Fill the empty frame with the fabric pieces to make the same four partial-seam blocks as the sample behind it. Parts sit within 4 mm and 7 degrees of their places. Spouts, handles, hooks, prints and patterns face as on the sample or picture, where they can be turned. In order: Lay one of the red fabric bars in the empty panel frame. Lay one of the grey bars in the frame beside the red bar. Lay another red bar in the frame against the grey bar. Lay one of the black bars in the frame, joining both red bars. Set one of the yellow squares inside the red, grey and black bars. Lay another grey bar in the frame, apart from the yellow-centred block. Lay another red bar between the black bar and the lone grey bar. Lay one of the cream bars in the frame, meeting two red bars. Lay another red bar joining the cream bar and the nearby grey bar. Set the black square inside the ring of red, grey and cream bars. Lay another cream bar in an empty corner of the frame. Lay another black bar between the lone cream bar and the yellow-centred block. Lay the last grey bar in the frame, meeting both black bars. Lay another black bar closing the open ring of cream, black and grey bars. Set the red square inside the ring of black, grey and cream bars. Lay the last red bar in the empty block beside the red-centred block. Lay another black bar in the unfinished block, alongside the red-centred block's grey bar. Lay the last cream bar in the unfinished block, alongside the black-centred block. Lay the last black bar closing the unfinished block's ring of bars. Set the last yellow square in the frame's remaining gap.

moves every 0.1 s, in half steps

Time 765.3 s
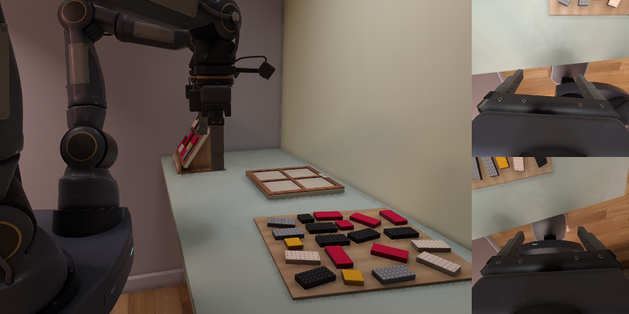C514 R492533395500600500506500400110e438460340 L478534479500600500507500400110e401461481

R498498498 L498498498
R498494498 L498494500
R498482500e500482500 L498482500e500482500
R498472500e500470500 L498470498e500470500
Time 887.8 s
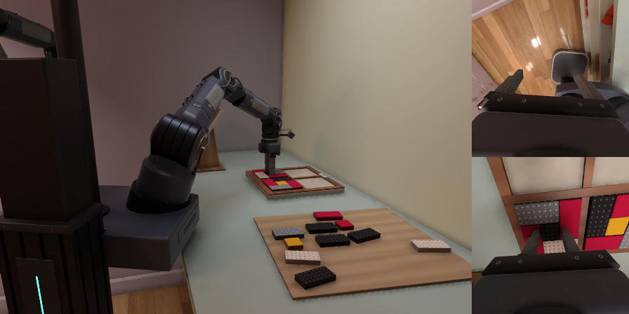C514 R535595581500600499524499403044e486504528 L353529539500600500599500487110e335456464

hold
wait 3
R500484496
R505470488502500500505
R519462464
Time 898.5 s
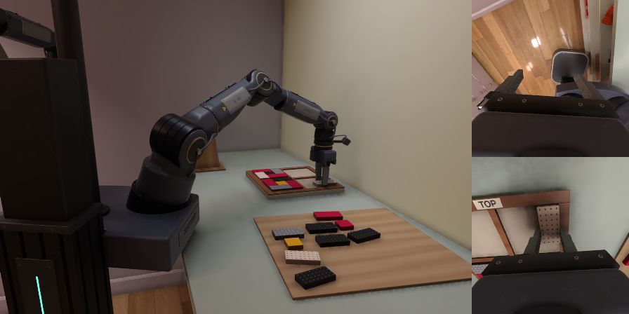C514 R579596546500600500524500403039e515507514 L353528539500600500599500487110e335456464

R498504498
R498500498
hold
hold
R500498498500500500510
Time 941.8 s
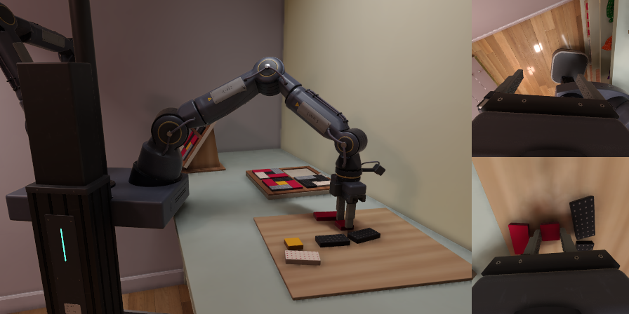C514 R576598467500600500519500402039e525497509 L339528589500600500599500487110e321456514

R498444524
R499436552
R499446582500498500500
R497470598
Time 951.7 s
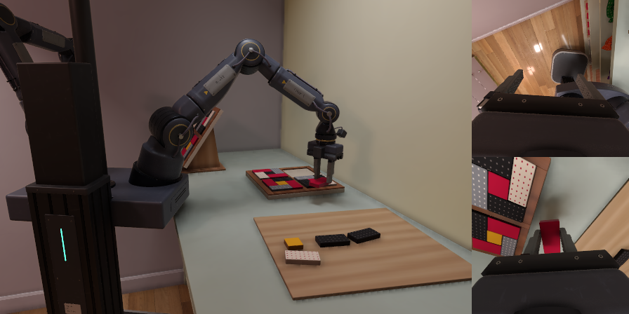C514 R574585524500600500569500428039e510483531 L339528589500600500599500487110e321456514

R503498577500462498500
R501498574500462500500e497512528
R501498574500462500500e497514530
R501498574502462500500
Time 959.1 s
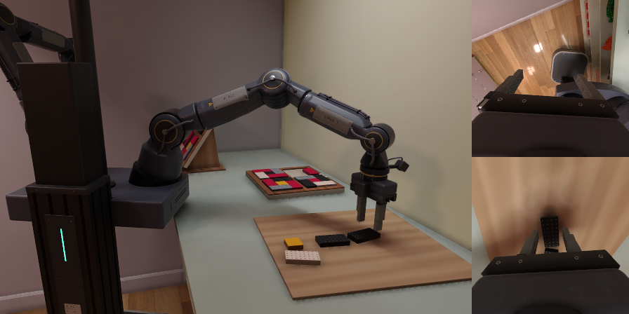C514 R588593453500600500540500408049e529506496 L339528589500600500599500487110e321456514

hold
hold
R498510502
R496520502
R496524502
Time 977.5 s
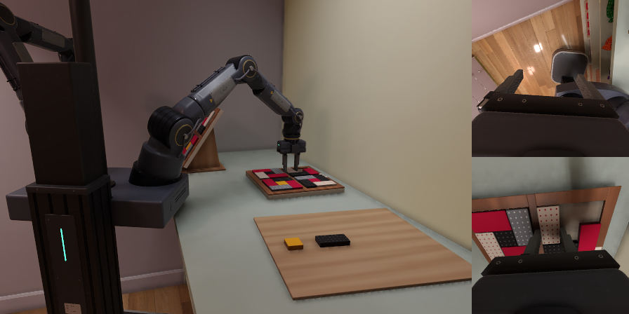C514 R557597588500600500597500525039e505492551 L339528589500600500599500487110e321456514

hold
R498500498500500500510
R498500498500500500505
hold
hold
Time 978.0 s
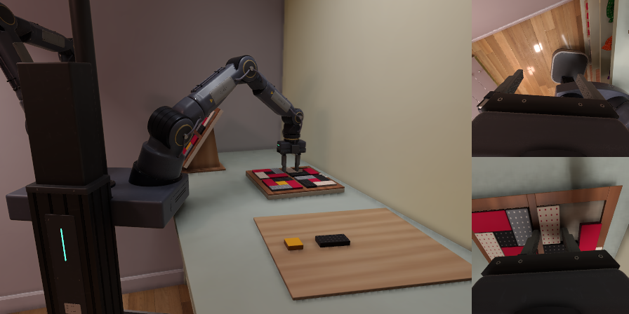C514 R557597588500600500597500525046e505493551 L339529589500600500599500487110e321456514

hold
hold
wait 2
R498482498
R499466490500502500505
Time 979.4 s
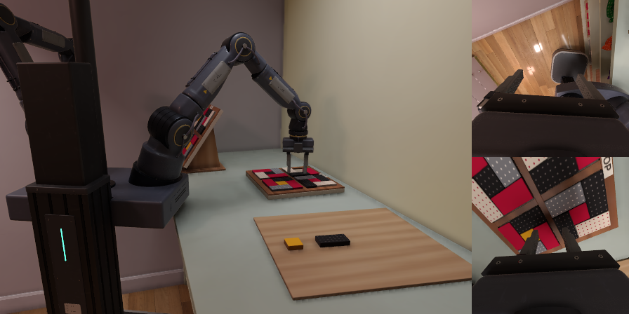C514 R557587550500600500598500482049e502476535 L339528589500600500599500487110e321456514

R500498394500538500500
R499498398500536500500
R500498394500538500500
R500498392500540500500
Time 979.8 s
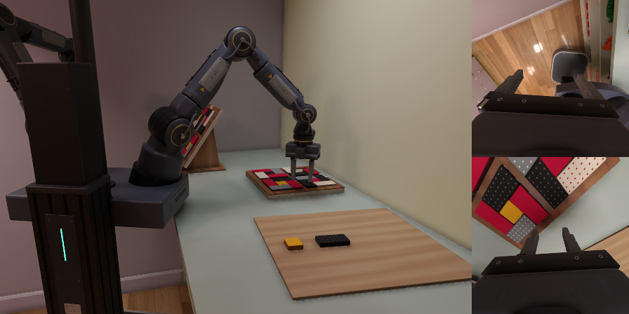C514 R558587530501600500591500458049e502473526 L339529589500600500599500487110e321456514

R499498396500538500500
R499500398500538500500
R499500396500538500500
R499498396500538500500
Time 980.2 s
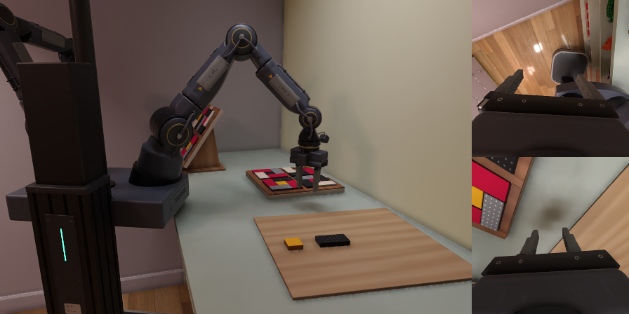C514 R558587508500600500575500434049e504473519 L339528589500600500599500487110e321456514

R499498398500538500500
R499498396500538500500e520514482
R499498396500538502500e524518480
R501498396500538500500e526522474
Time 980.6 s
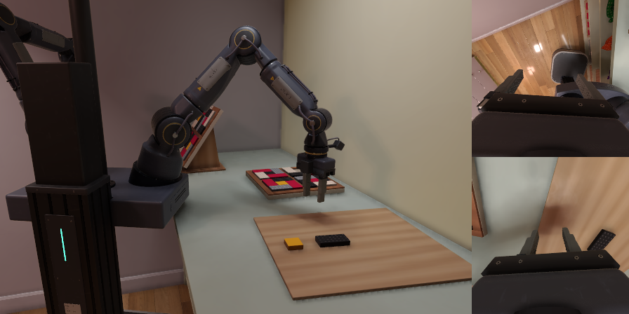C514 R558587483500600501550501413049e508475514 L339528589500600500599500487110e321456514

R500500394500538500500
R499500398498536500500
R500502394498538500500
R499504396500536500500
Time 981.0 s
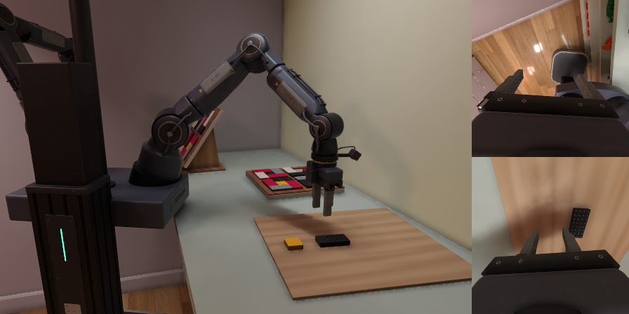C514 R558588460500600500524500403049e515481507 L339528589500600500599500487110e321456514

R499512401500526500500
R498520413500516500500
R499524444500508500500
R499522472
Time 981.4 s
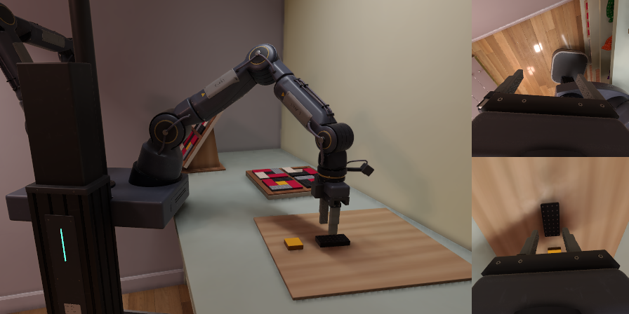C514 R558591445499600501513501401049e521489498 L339528589500600500599500487110e321456514

R499512492
hold
hold
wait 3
R498498502
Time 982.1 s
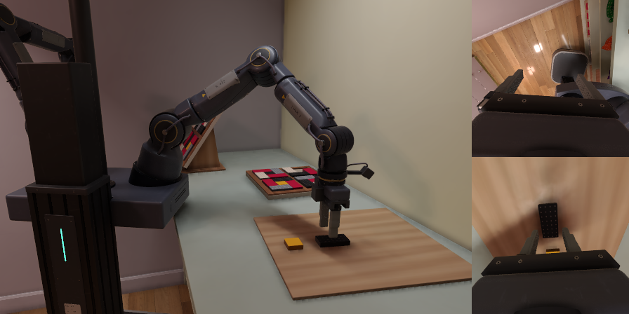C514 R558593444500600500513500401049e521491497 L339528589500600500599500487110e321456514

hold
hold
hold
R498510502
R498522502
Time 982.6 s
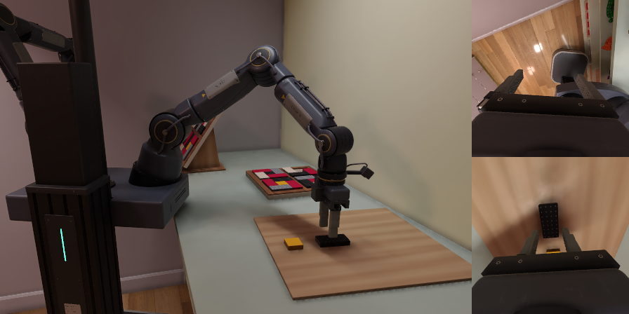C514 R558593445500600500513500401049e521491497 L339528589500600500599500487110e321456514

R498524502
R500522500
R500514500
R498506500500500498485
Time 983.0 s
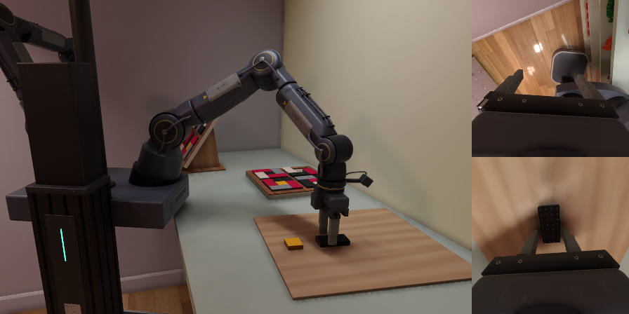C514 R558599445500600500513500401049e523493497 L339528589500600500599500487110e321456514

R498502500
R498502500
hold
hold
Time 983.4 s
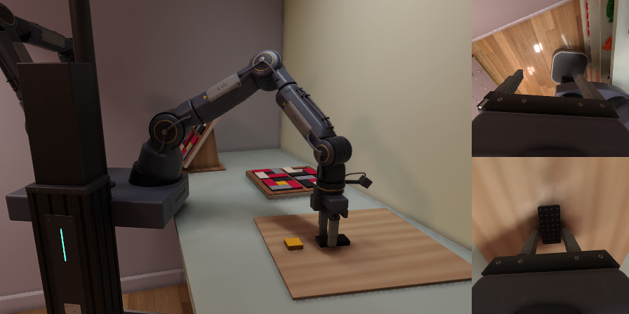C514 R558600445500600500513500401049e523494496 L339528589500600500599500487110e321456514

hold
hold
hold
hold
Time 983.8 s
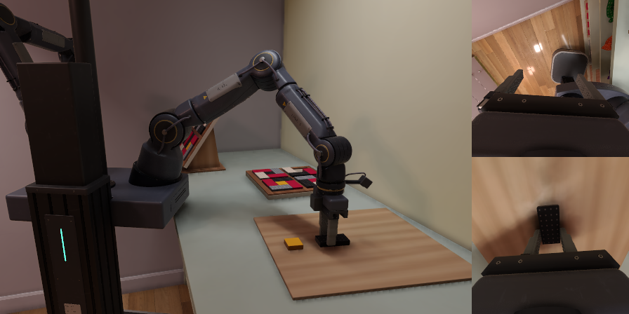C514 R558600445500600500513500401039e523494496 L339528589500600500599500487110e321456514

R498484500500500500493
R500466502
R500448520500500500504
R500438544
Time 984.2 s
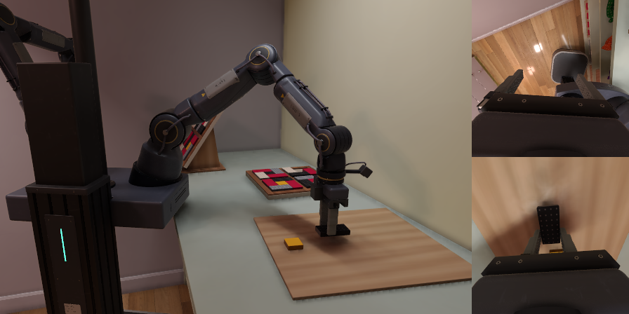C514 R558592448501600500513500401039e521489498 L339528589500600500599500487110e321456514

R501448572
R503466595500498500500e469460555
R505486605
R504494609500498502500
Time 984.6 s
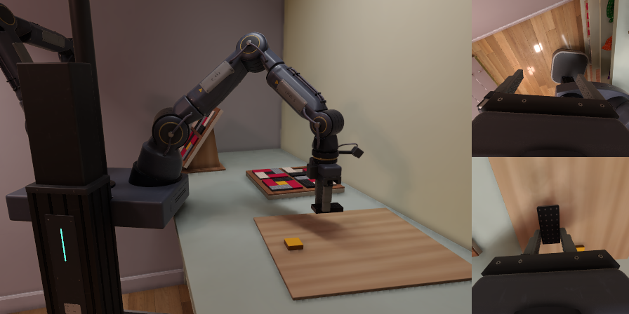C514 R559586468500600500514500401039e514481509 L339528589500600500599500487110e321456514

R504496609
R504498607500498500500
R504498607502496500500
R504500607502496500500
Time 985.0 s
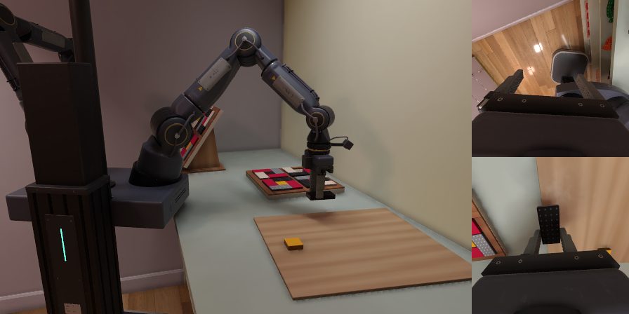C514 R561585491500600500516500401039e509476518 L339528589500600500599500487110e321456514

R504500609
R504498607500498500500
R505498605e484502547
R504498609500496500500e485506551
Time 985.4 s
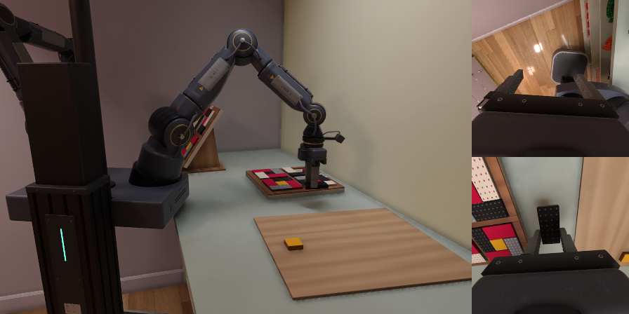C514 R562585512500600500518500402039e505476527 L339528589500600500599500487110e321456514

R504498607
R504498607502498500500
R504498607502498498500
R505498605502496498500
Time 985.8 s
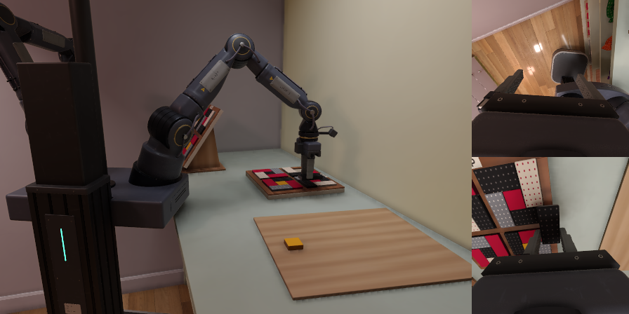C514 R563585538500600500520500402039e502478537 L339528589500600500599500487110e321456514

R504500607
R504500607500498500500
R505498605500498500500
R504496607
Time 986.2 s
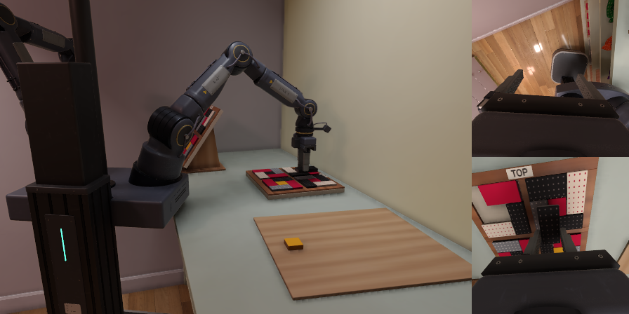C514 R564585561500600500522500402039e500483547 L339529589500600500599500487110e321456514

R505498605502496500500e493540550
R504500607e495546550
R504502607
R505504603500498500500
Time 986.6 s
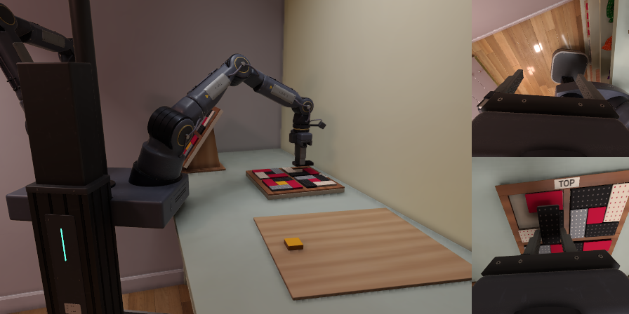C514 R566586584500600500523500403039e500493557 L339528589500600500599500487110e321456514

R504514593
R503522579
R502522546
R500516520
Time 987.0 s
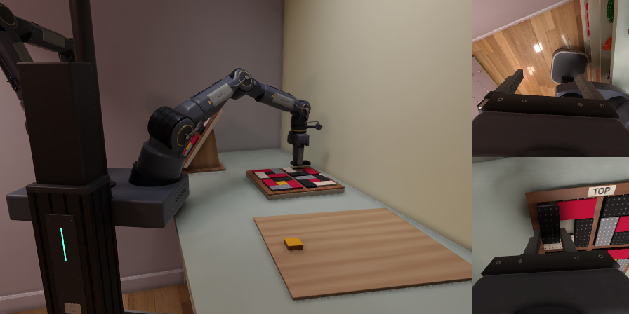C514 R566590598500600500524500403039e502505563 L339529589500600500599500487110e321456514

R500508504
R498504500
hold
hold
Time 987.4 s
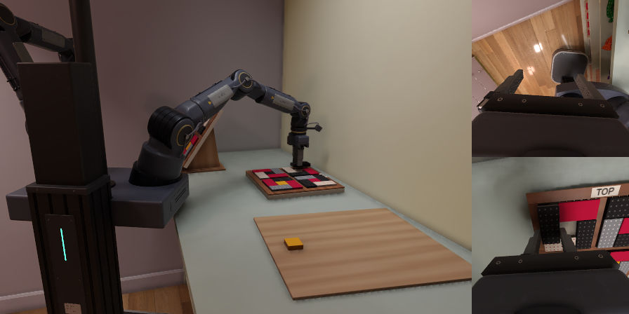C514 R566592599500600500524500403039e502506563 L339528589500600500599500487110e321456514

hold
hold
hold
R498496496
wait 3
R500500500
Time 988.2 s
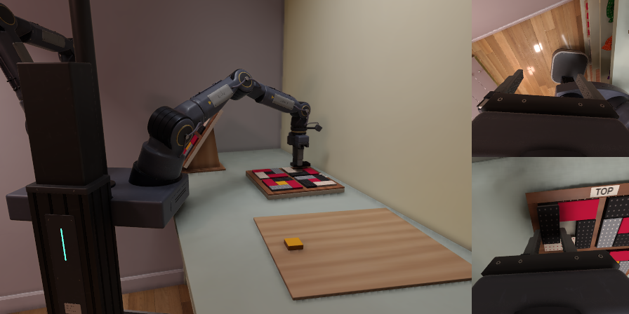C514 R566591599500600500524500403039e502505563 L339528589500600500599500487110e321456514

R500504502
R500508502
R498508500
R498508498
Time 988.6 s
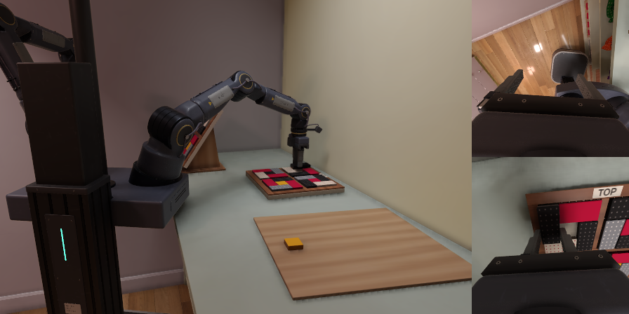C514 R566593599500600500524500403039e502507563 L339528589500600500599500487110e321456514

R498508498
R498508498
R498508500
R498508498
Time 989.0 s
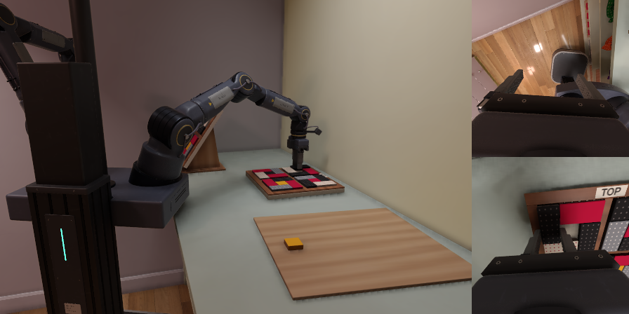C514 R566596599500600500524500403039e503508564 L339528589500600500599500487110e321456514

R500508498
hold
hold
R498498498
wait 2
R498498498500498500510
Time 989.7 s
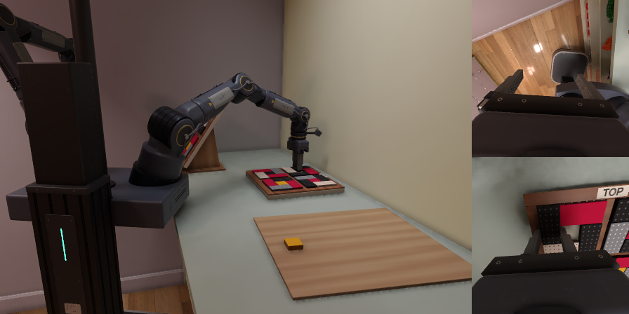C514 R566597599500600500524500403039e503509564 L339528589500600500599500487110e321456514

R498498498500498500505
hold
hold
hold
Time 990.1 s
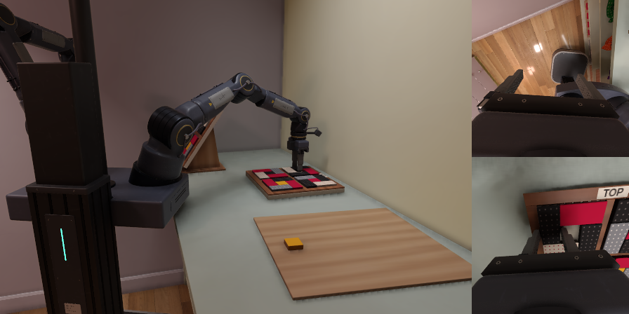C514 R566597599500600500525500403044e503509564 L339528589500600500599500487110e321456514

hold
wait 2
R498484498
R499468492500500500505
R493456463
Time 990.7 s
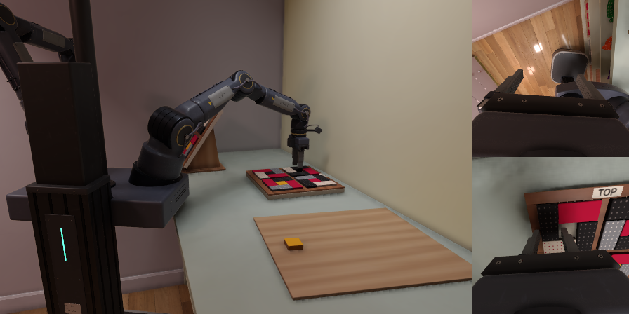C514 R566593598500600500525500403044e502507563 L339528589500600500599500487110e321456514

R486456432500502498500
R480466410
R477482400500502500500e483434466
R480492392e487444463
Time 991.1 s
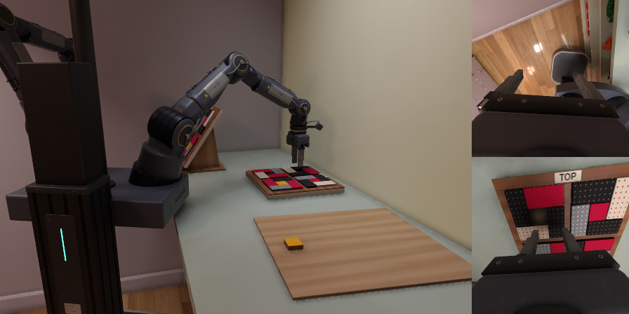C514 R562587578500600500523500403049e498491556 L338528589500600500599500487110e321456514

R478496390e492450459
R478498390500502500500
R478498392500504500500
R478498390
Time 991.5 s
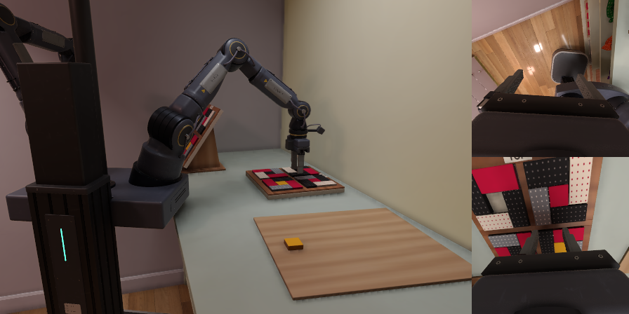C514 R558587558501600501522501402049e497480546 L339528589500600500599500487110e321457514

R478498390498502502500
R478498390
R480498392500502500500
R480498390500504500500
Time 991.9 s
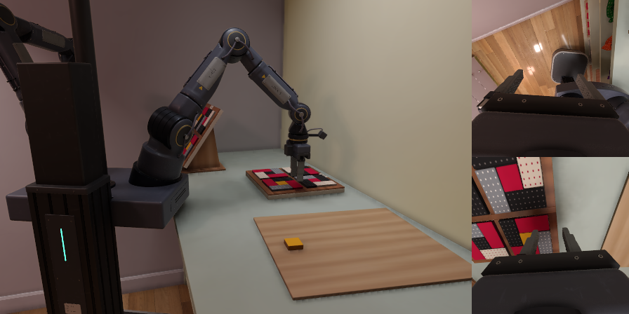C514 R553587532500600501520501402049e498474535 L339528589500600500599500487110e321457514

R478498392
R478500390498502500500
R478498390
R478498392500502500500e508492461
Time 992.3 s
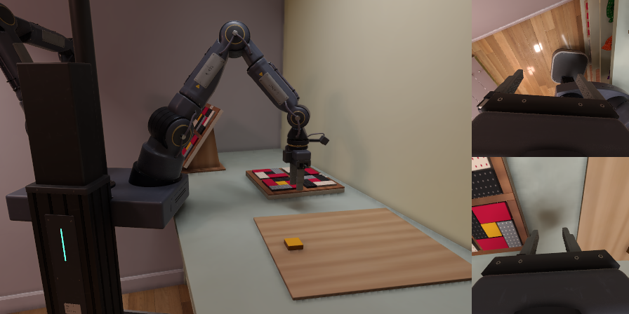C514 R549587508500600500519500402049e499470524 L339528589500600500599500487110e321457514

R478498392
R480500392500502500500
R478500392498504500500
R478498390
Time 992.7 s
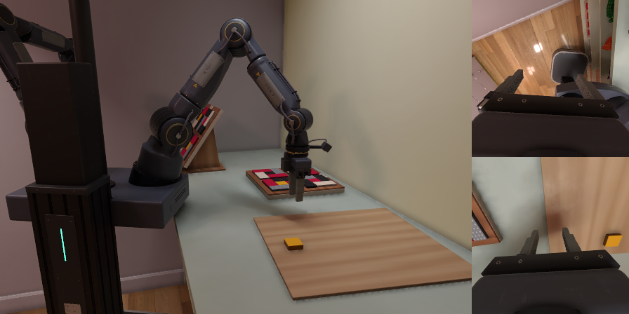C514 R544587485500600500517500401049e501470515 L339528589500600500599500487110e321456514

R478498392500502500500
R478500390500502500500
R480500392500502500500
R478502392
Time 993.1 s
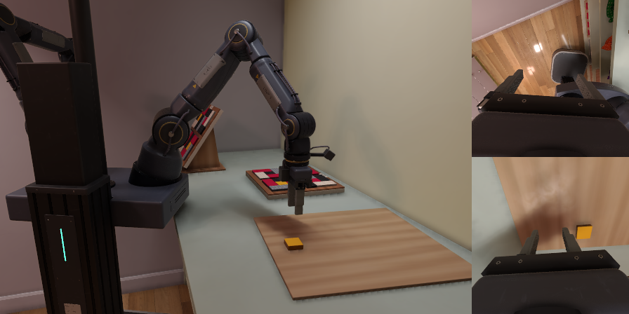C514 R540587462500600501516500401049e506472507 L339528589500600500599500487110e321456514

R479504396500502500500
R481512404
R483520418
R489522447
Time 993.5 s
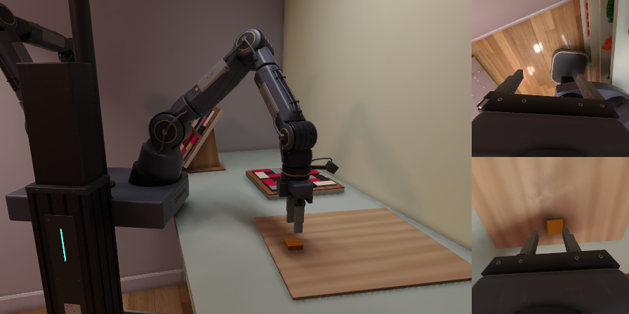C514 R536590443500600501515501401049e513479497 L339528589500600500599500487110e321456514

R494518475
R497510492
hold
R500500502
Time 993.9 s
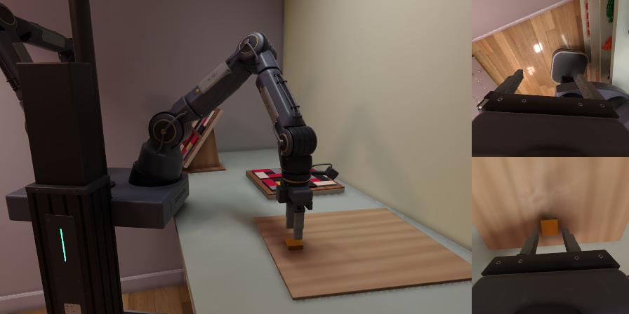C514 R536593441500600501515501401049e515482495 L339528589500600500599500487110e321456514

hold
hold
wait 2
R500500502
hold
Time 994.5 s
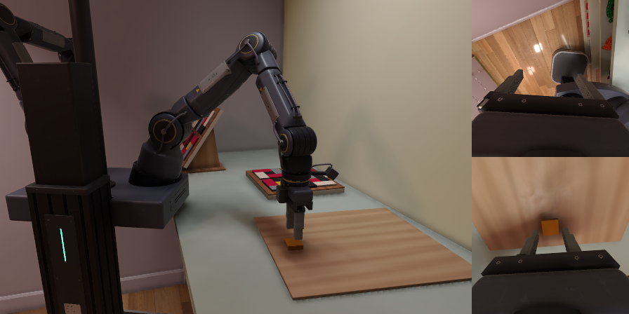C514 R536593441500600500515500401049e515482495 L339528589500600500599500487110e321456514

hold
R498498500
hold
R498504500
R498516500500502500500e512514503
R498522500
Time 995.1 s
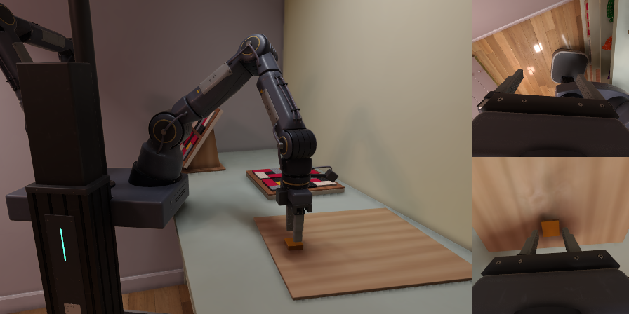C514 R536594441500600500514500401049e516483495 L338528589500600500599500487110e321456514

R498522500
R498518500
R498512500
R498506500500500500485
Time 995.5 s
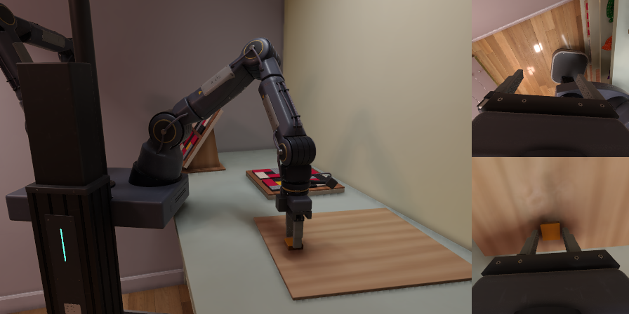C514 R536598441500600500514500401049e518486494 L339528589500600500599500487110e321456514

hold
R500500500
hold
hold
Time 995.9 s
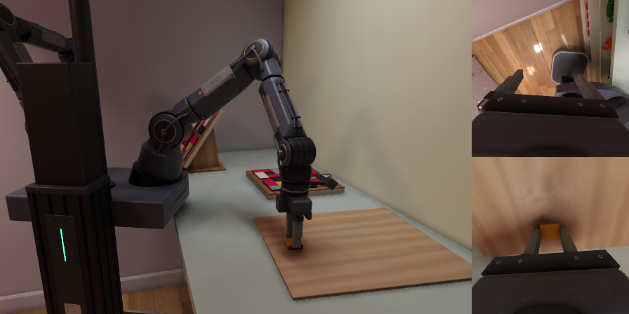C514 R536599441500600500514500401039e518486494 L339528589500600500599500487110e321456514

hold
hold
R498498500500500500493
hold
R498500500500500500504
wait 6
R498484500
R500466504
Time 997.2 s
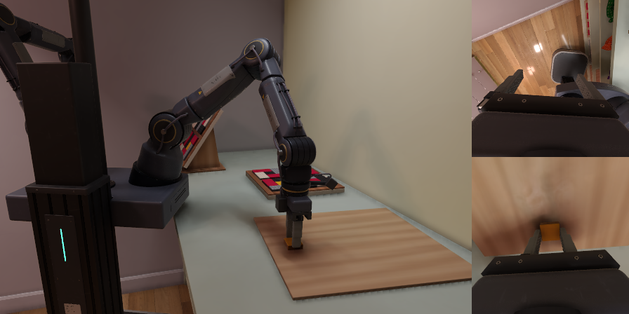C514 R536599441500600500514500401039e517485494 L339528589500600500599500487110e321456514

R504446524
R510438549
R515450578500498500500
R519468600
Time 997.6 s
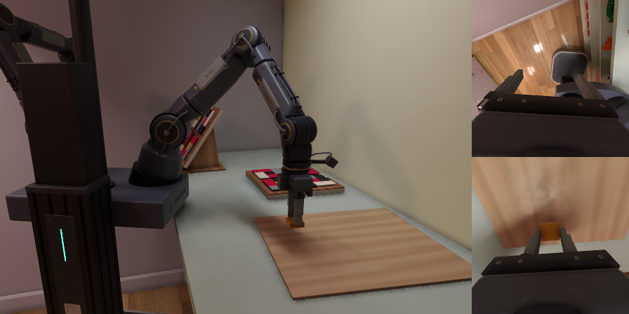C514 R538587451500600500515500401039e510476502 L338528589500600500599500487110e321456514

R522486608500498500500
R522494608500498500500
R522498610500498500500
R522500610
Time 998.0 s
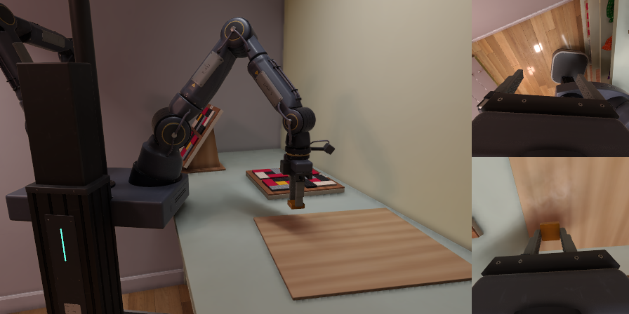C514 R543585475500600500516500401039e502470511 L339528589500600500599500487110e321456514

R522500608502498500500
R522498608502496500500
R522498606e490500543
R522500608500498500500
